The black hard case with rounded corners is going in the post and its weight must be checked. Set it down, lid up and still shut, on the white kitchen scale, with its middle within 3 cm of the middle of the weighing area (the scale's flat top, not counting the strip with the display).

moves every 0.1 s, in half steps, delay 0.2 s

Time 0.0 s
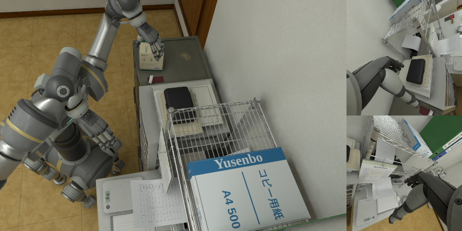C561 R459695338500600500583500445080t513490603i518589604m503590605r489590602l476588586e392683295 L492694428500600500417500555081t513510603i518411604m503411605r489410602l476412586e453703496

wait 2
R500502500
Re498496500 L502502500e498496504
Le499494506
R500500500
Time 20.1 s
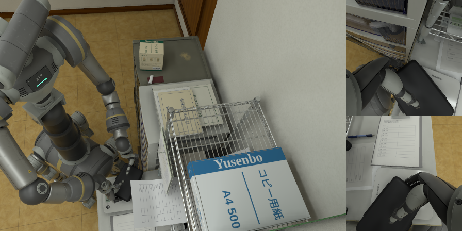C561 R465847327553570548487563423080t513489603i518591604m503593605r489592601l476588586e399743301 L476847356495569428460433438081t513511603i518409603m504407604r490408602l476412586e440776441

R512496457m500493501r501497501e499492492 L503494448498496500500m500507501r500504501
R512500457502496498500m500493501e494500495 L503498446i499503501m500507501
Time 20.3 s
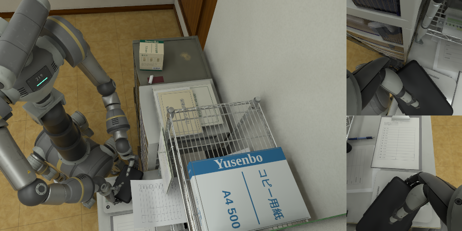C561 R465846323552570549488563423080t513489603i518590604m503593605r489591602l476588586e400741300 L477846352496570428460433437081t513511603i518410604m504407605r490408602l476412586e441776438

R509502467i500497501m500492501r500497501e496500498 L502500456i499504501m500507501
R508502477502498500500r500497501 L501500464498498500500m500507501
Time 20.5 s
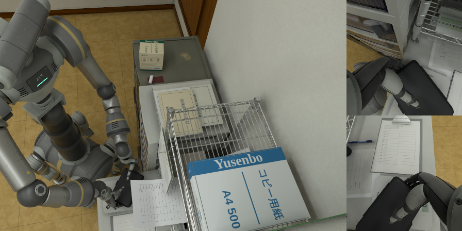C561 R466847318552570549489563423080t513489603i518590604m503592605r490591602l476588586e399741300 L477846346497570428461433437081t513511603i518410604m503408605r490409602l476412586e441775432

R507502491m500492501r500497501 L500500478i500505501
L499496488496500500500i500506502m500507501
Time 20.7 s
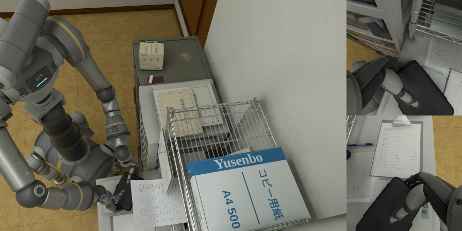C561 R467847314552570549489563423080t513489603i518590604m503591605r489590602l476588586e399741300 L478847343498570428462433436081t513511603i518411604m503409605r490410602l476412586e441775428

R503498508502498498500i500497501 Li500508503m500507502
Rm500492502 Li499509503
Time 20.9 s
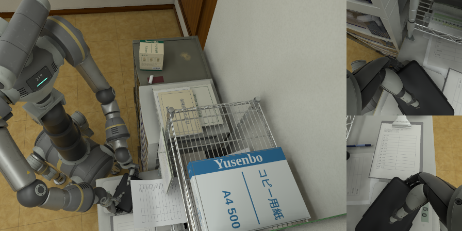C561 R467847313551570549489563423080t513489603i518590604m503591604r489590602l476588586e400741300 L478847343498570428462433436081t513510603i518412604m503409605r490410602l476412586e441775428

L497498492i499508502
Rm500491502 Lr499502500
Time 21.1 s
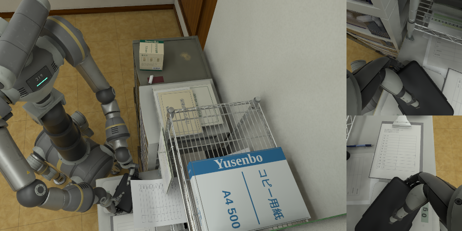C561 R467847313551570549489562423080t513490603i518590604m503591604r489590602l476588586e399741300 L478847343498569428462433436081t513511603i518413605m503410605r490410602l476412586e441775428

Lm501506501r500501500
Lr500499500
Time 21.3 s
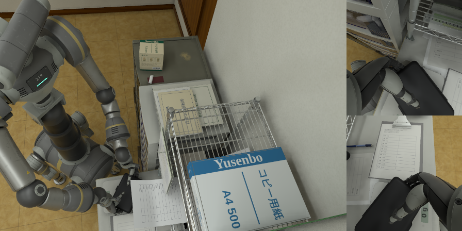C561 R467847313551570549489562423080t513489603i518589604m503591605r489590602l476588586e399741300 L478847343498570428462433436081t513511603i518414605m503411606r489411602l476412586e441775428

Lm501506500
R505502510i501497501m500490501r501497501 L497502490i500507501
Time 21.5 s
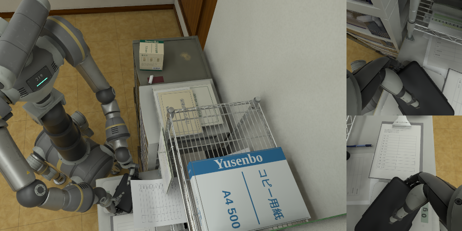C561 R467847313551570549489562422080t513489603i518589604m503591605r489590602l476588586e399741300 L478847343498570428462433436081t513511603i518414605m503411606r489411602l476412586e441775428

R505510510 L497510492
R505516512 L495512492i499508502
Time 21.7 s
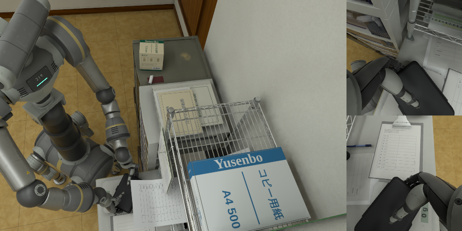C561 R467847313551570549489562422080t513489603i518589604m503591605r490590602l476588586e399741300 L478847343498570428462433436081t513511603i518414605m504411605r489410602l476412586e441775427

R505514512 L495512492i499511503m500505501
R503508506r500498500e495512506 L497508494i499512503
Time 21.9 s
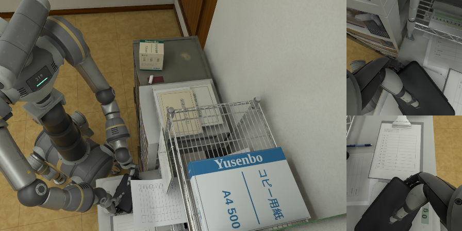C561 R467849313551570549489562423080t513489603i518589604m504590605r490589602l476588586e400742301 L478849343498570428462433436081t513511603i518414605m504411605r489410602l476412586e441775427

R500504498i500496501e490510501 L500502502i499511502m500505501
R495500490i499496501m500491502e490504495 L503500510i499509501
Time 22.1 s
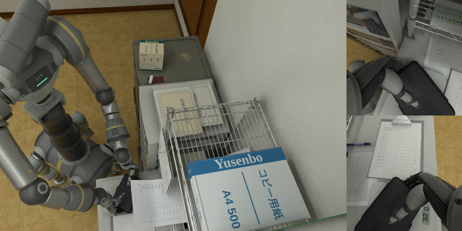C561 R467850313551570549489562422080t513489603i518589604m504590605r490589602l476588586e399743302 L478850343499569428461433436081t513511603i518416606m504412606r489410602l476412586e441775426

R493498485i499497501r499500500 L506498518i499506501m500501500
R492488483i499500500m500495501r500502500 L508488519m500496499
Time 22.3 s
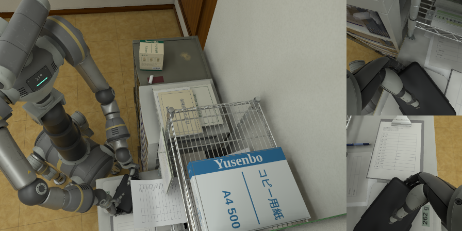C561 R466850312551570550490563423080t513489603i518586605m503586606r490588602l476588586e398744301 L478850344498569428462433437080t513511603i517421606m504415606r489410602l476412586e441775428

R495474484i500503499m500501500r500502500 L505474516i500493499m500495499
R495458486500502500500i500504499m500507499 L503456512i501489498
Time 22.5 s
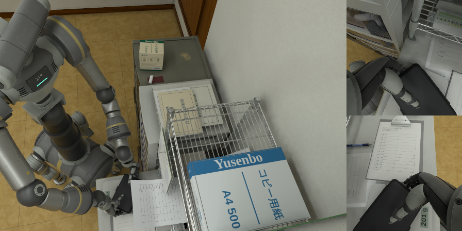C561 R466849310552569550490563423080t513489603i517585605m503581607r489588602l476588586e397743300 L479849346498569427462432437079t513511603i517423607m504414606r489410602l476412586e441775430

R495438486500504500500m500508499 L501438510i501489498e513498535
R492426483500506500500 L499424510500502500500
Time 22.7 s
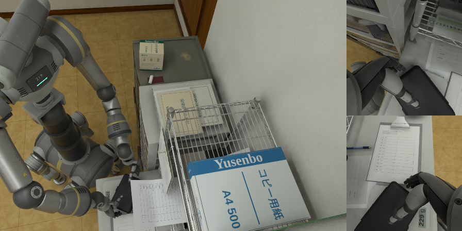C561 R465845309552569550490563423080t513489603i517588605m503584606r490590602l476588586e395740296 L480844347498569427462432437081t513511603i517417606m504411605r489410602l476412586e442775434

R492424479500508500500 L497420510500504500500
R490434477500510500500 L495426510500504500500
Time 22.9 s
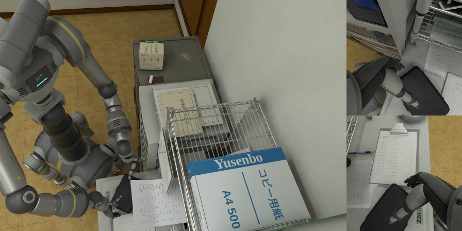C561 R465837307553569549488563423080t513489603i518589604m503589606r490590602l476588586e392734291 L480836349498569427461432437081t513511603i518413605m504411605r489410602l476412586e443775438

R490446477500510500500e482462473 L495438510500504500500
R492458479502510500500 L493454509500504500500
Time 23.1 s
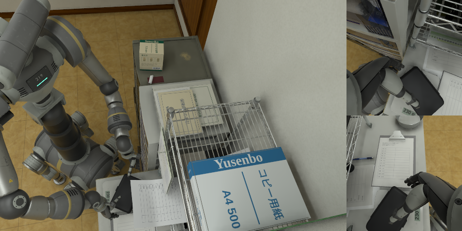C561 R463829304555569546485563424080t513489603i517589604m503589606r490590602l476588586e389729287 L479827350497569427460432438081t513511603i518413605m504411605r489410602l476412586e444774441

R494472482502510500500 L495468508
R495484488500506500500 L496480504500502502500
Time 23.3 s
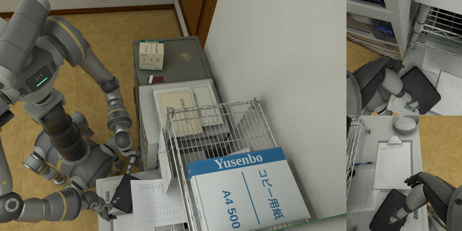C561 R463824302557569545482563425080t513489603i517589604m503589606r490590602l476588586e387726285 L478822351496569427459432439081t513511603i518413605m504411605r489410602l476412586e445774443

R497492494 L498490502
hold
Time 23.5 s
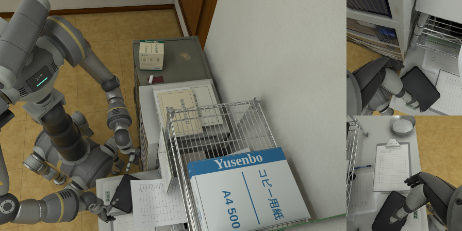C561 R462822300558569543480563425080t513489603i517589604m503589606r490590602l476588586e386724284 L477819352495569427459432439081t513511603i518413605m504411605r489410602l476412586e445774444

hold
hold
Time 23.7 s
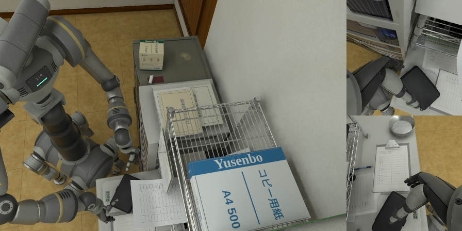C561 R462822300558569543480563425080t513489603i517589604m503589606r490590602l476588586e386724284 L478819352494569428459432439081t513511603i518413605m504411605r489410602l476412586e445774444

hold
hold
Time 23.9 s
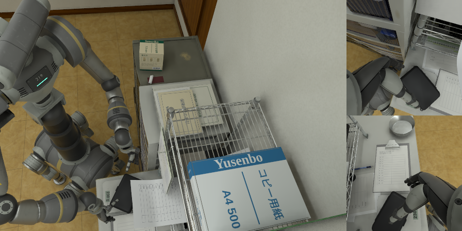C561 R462822300558569543480563425080t513489603i517589604m503589606r490590602l476588586e386724284 L478819352494569428459432439081t513511603i518413605m504411605r489410602l476412586e445774444

hold
hold
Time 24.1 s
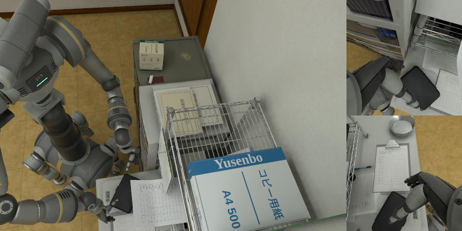C561 R462822300558569543480563425080t513489603i517589604m503589606r490590602l476588586e386724284 L478819352494569428459432439081t513511603i518413605m504411605r489410602l476412586e445774444

hold
hold
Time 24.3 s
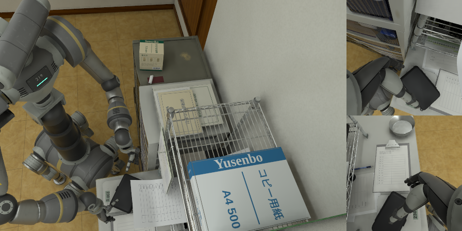C561 R462822300558569543480563425080t513489603i517589604m503589606r490590602l476588586e386724284 L478819352494569428459432439081t513511603i518413605m504411605r489410602l476412586e445774444

done
